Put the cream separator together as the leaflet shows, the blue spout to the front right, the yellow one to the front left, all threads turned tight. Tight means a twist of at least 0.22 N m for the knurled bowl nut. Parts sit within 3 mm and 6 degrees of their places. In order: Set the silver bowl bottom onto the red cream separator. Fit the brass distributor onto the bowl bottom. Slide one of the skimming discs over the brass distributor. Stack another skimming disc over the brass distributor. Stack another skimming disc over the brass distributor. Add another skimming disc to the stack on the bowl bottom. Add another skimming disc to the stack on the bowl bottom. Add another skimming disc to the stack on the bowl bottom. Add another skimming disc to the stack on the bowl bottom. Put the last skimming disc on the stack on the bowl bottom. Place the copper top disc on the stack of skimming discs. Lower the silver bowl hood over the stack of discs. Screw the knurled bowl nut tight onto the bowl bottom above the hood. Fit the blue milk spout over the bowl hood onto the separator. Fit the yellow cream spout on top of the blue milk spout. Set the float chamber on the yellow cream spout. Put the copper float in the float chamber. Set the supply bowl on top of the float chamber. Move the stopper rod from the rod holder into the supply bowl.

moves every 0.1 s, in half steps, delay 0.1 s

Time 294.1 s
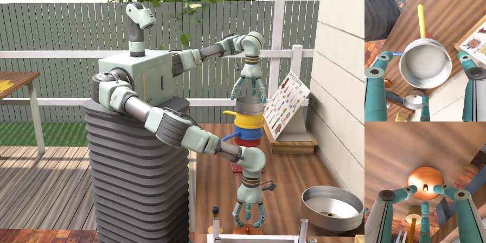C521 R552700524500600500490500401040t500472647i524514646m476514647e488610517 L571622653500600500538500593142t500581647i570460647m429459647e559579721

L494360499
L488360502500504500500
L482366506
L471388512500504500500
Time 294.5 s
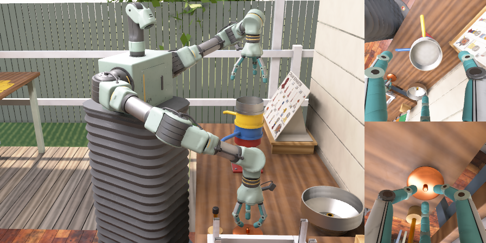C521 R552700524500600500490500401040t500472647i524514646m476514647e488610517 L570599654500600499540500592142t500582647i570460647m429459647e556565718

L458416517
L448450521
L447476523502502501500
L460492518
